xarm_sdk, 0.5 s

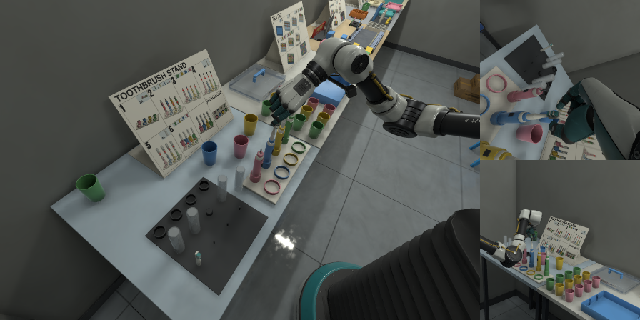R 545 -401 225, 39 -16 -91, 51 86 7, 14, tips 15 27 124, 15 67 125, 6 43 71, -10 41 62, -21 39 56. Base. Camera 659 130 643, -2 -65 -76, -100 -6 8
arm.set_servo_cartesian([545.5, -401.2, 225.3, 175.5, 24.3, 147.3])
arm.set_gripper_position(121)
arm.move_thumb(14.9, 26.5, 123.9)
arm.move_index(15.3, 66.9, 125.0)
arm.move_middle(6.4, 43.5, 70.9)
arm.move_ring(-9.8, 40.8, 62.2)
arm.move_little(-21.4, 39.3, 56.1)
base.move(0.0, 0.0, 0.0)

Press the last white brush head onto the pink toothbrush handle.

arm.set_servo_cartesian([572.5, -347.1, 248.4, 175.8, 24.3, 147.4])
arm.set_gripper_position(126)
arm.move_thumb(15.1, 25.9, 123.8)
arm.move_index(15.2, 67.3, 125.0)
arm.move_middle(6.2, 43.4, 73.6)
arm.move_ring(-9.8, 40.8, 65.0)
arm.move_little(-21.6, 39.3, 59.1)
